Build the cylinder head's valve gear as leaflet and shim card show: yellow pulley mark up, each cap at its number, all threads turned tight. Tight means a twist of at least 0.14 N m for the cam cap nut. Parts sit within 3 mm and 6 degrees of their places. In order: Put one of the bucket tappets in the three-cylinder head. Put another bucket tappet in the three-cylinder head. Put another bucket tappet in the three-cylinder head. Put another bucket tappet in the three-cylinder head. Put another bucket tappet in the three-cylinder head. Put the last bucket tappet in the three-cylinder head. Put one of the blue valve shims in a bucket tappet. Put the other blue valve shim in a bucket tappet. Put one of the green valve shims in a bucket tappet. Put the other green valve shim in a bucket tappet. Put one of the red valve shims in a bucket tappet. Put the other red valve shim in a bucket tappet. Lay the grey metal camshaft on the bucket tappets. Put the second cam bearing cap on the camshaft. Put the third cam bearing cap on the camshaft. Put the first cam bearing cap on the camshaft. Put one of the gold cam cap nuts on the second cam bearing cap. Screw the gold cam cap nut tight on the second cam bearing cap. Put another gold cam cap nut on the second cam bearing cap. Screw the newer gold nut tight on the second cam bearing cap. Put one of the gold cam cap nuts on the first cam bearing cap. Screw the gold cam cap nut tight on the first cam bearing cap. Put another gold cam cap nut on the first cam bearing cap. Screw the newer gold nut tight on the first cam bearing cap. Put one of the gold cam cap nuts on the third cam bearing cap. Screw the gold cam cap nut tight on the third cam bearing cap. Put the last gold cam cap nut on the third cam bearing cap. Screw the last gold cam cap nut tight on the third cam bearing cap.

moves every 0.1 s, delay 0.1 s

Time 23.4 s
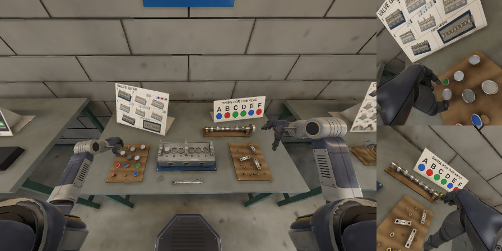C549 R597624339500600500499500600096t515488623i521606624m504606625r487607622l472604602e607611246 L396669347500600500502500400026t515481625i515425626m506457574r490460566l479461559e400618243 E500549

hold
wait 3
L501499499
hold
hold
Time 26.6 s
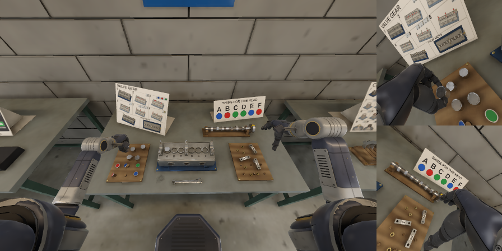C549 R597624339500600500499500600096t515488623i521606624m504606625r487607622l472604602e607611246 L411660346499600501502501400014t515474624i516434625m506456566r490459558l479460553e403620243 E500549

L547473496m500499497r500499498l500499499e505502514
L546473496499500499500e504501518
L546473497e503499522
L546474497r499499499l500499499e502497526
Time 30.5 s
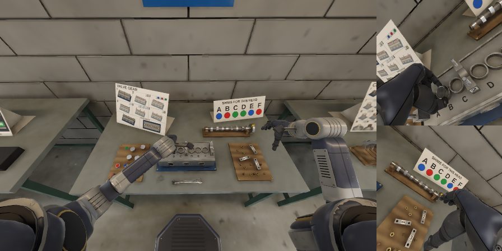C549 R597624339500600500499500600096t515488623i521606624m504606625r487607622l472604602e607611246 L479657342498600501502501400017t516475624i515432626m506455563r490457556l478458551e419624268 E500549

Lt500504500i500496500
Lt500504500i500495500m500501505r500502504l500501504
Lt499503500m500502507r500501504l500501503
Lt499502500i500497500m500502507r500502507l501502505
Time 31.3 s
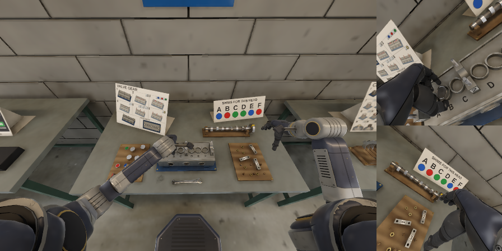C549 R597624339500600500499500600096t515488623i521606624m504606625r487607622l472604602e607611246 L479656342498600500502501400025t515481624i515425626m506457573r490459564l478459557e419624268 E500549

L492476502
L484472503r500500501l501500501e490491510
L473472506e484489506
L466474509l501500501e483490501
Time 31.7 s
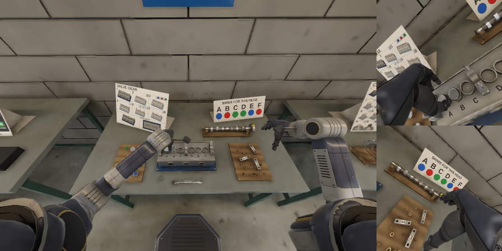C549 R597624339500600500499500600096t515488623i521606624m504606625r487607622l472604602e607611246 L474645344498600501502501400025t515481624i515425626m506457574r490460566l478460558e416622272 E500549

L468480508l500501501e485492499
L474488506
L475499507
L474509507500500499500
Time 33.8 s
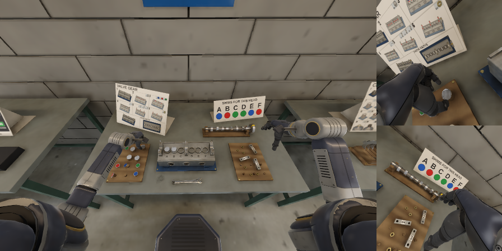C549 R597624339500600500499500600096t515488623i521606624m504606625r487607622l472604602e607611246 L425670358500600500502500400025t515481624i515425626m506457574r490460566l478461559e406621256 E500549

L499516499
L499515499
L499509499
hold
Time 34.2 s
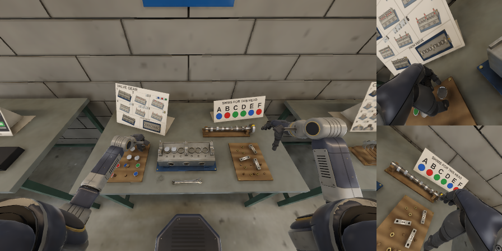C549 R597624339500600500499500600096t515488623i521606624m504606625r487607622l472604602e607611246 L425677358500600500502500400025t515481624i515425626m506457574r490460566l478461559e407622255 E500549

L500499499
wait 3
Lt500495500i500505500
hold
Li500506500
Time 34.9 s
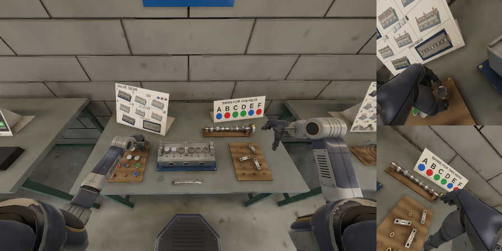C549 R597624339500600500499500600096t515488623i521606624m504606625r487607622l472604602e607611246 L425677358500600500502500400021t515478624i516428626m506457574r490460566l478461559e408622255 E500549

Lt500497500i500506500
Lt499497500i499506500
Lt500496500i500506500
Lt500498500i500503499
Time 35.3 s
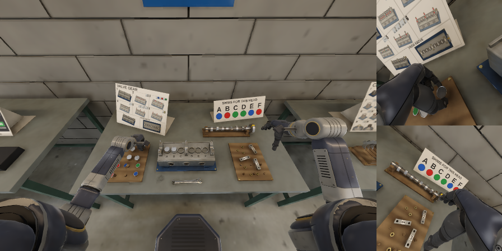C549 R597624339500600500499500600096t515488623i521606624m504606625r487607622l472604602e607611246 L425677358500600500502500400016t515475624i515433626m506457574r490460566l478461559e408622255 E500549

Lt501494499i501507498m500500498r500500499l501500499
Lt501490497i502511496m500500497r500500497l501500497
Lt501489497m500500497
L500495499t501487497i502512497m500500497r500500497l501500497
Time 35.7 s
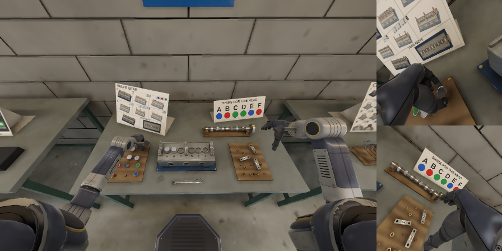C549 R597624339500600500499500600096t515488623i521606624m504606625r487607622l472604602e607611246 L425677358500600500502500400014t515475624i516435625m506456572r490460564l479461558e408622255 E500549

L500488499i501511497m500500497r500500497
L502480499m500500497l501499498
L505473497t501488497i501512497m500500497r500500497l500500498e493495504
L512468496e493494505
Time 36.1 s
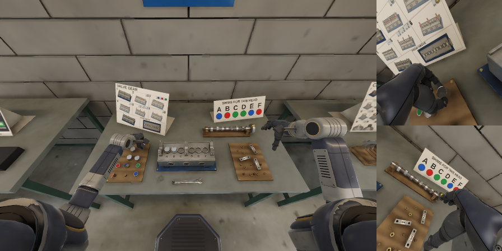C549 R597624339500600500499500600096t515488623i521606624m504606625r487607622l472604602e607611246 L426671358500600500502500400014t515474624i515435625m507456568r490460561l479460555e407622255 E500549

L522465493m500500497r500499497l500500498e497496507
L530462492
L532461492m500500497r500499498l500499498
L532462491
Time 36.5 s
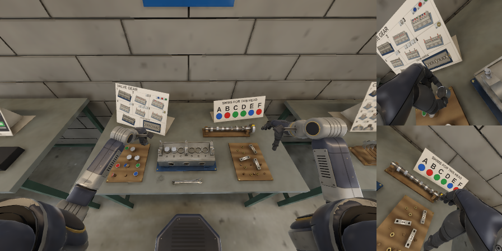C549 R597624339500600500499500600096t515488623i521606624m504606625r487607622l472604602e607611246 L436655356500600501502501400014t515474624i515435625m507456565r490459558l479460552e406620257 E500549

L532463491
L531464491m500499499r500499499l500499499e499489525
L528467492e499488527
L525474493e502490524
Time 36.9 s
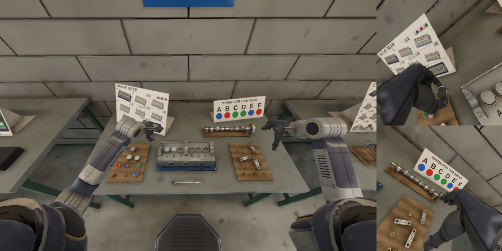C549 R597624339500600500499500600096t515488623i521606624m504606625r487607622l472604602e607611246 L450639352500600501502501400014t516474624i515435625m507456563r490459556l478459551e406618266 E500549

L524483493t500489498r499498499l500499500
L526492492
L532500491
L538507490
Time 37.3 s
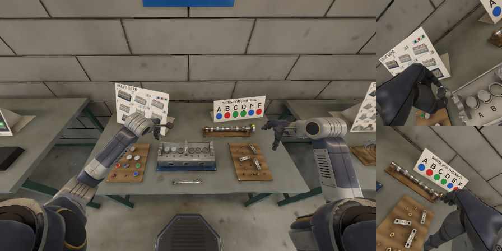C549 R597624339500600500499500600096t515488623i521606624m504606625r487607622l472604602e607611246 L461633349500600500502500400015t515474624i515435625m507455563r490457556l478458551e408615274 E500549

L543513488e519503514
L543516488e520503513
L540517489e521504511
L532519491
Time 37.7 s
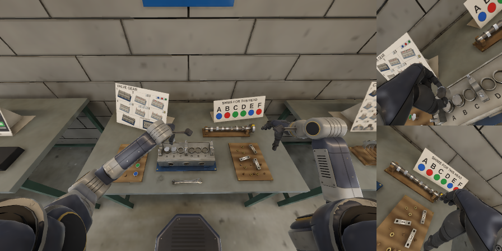C549 R597624339500600500499500600096t515488623i521606624m504606625r487607622l472604602e607611246 L480639345500600500502500400015t515474624i515435625m507455563r489457556l478458551e416616280 E500549

L521523493
L510524496
L503521498
L499513499
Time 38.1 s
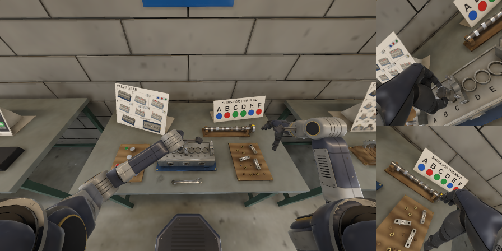C549 R597624339500600500499500600096t515488623i521606624m504606625r487607622l472604602e607611246 L488649343500600500502500400015t515474624i515435625m507455563r489457556l478458551e422619280 E500549

L499505499
hold
hold
hold
L499503498
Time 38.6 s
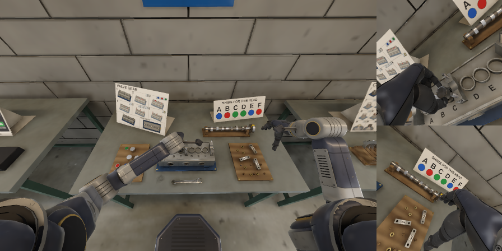C549 R597624339500600500499500600096t515488623i521606624m504606625r487607622l472604602e607611246 L488651343500600500502500400015t515475624i515435625m507455563r489457556l478458551e422621278 E500549

L500508498500500501500
L500511499e500499501
L500511499
hold
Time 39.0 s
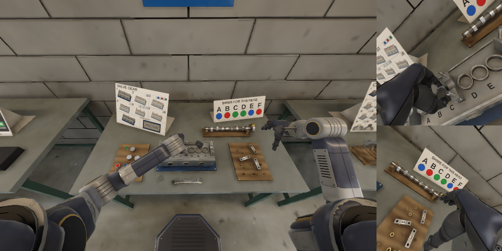C549 R597624339500600500499500600096t515488623i521606624m504606625r487607622l472604602e607611246 L489655343499600500502500400015t515474624i515435625m507455563r489457556l478458551e422621278 E500549

L499501499
hold
hold
L499500499t501494499i501506499
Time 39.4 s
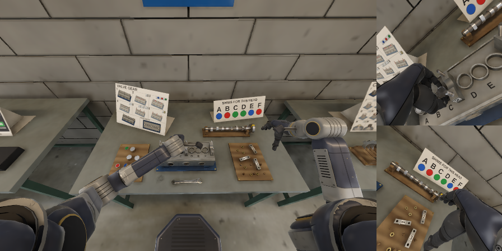C549 R597624339500600500499500600096t515488623i521606624m504606625r487607622l472604602e607611246 L489656343499600500502500400015t515474624i515435625m507455563r489457556l478458551e422621277 E500549

Lt499500500i500501500
Lt500502500i500499500
Lt500503500i500498500
Lt500504500i500496500
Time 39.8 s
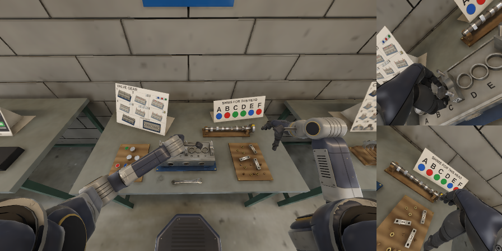C549 R597624339500600500499500600096t515488623i521606624m504606625r487607622l472604602e607611246 L489657343499600500502500400017t515476625i515433626m507455563r489457556l478458551e422621277 E500549

Lt500506500i500492500m500501503r500501502l500501501
Lt500504500m500501507r501504504l501503503
Lm500502507r500501505l501501503
Lm500500506r500501503l500500504
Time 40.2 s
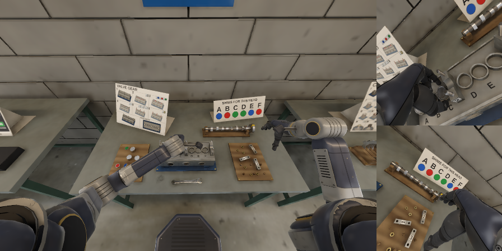C549 R597624339500600500499500600096t515488623i521606624m504606625r487607622l472604602e607611246 L489657343499600500502500400026t515482625i515426626m507457568r490459559l478460553e422621277 E500549

Lm500500505r500499504l501501505
L499494499
L499486499t500499500r500499503l501501503
L495479499500500501500r500500502
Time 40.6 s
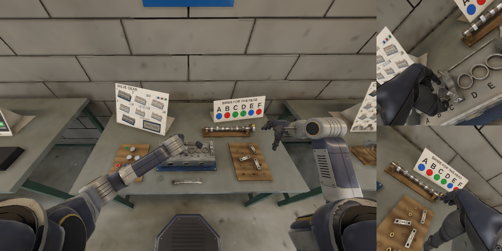C549 R597624339500600500499500600096t515488623i521606624m504606625r487607622l472604602e607611246 L488655343499600500502500400026t515482625i515425626m507457574r490459563l479461558e422621277 E500549

L488475498500501503500l500500501
L478475497500502505500r500501501
L466478497500502507500r500501501e482491500
L459480497501503509500e477490497
